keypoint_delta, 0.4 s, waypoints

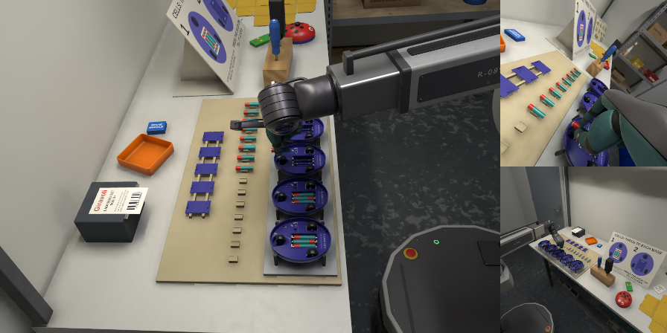R -3 687 767, 0 100 0, 9 0 100, 0, tips 15 39 122, 16 60 122, 7 33 74, -8 29 67, -17 31 60. Base. Camera 778, -7 69 72, 100 10 0

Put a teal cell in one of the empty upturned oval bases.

R559510513502499501502499501t501507498i500495499m500500500r500500498l501500501 B500500500
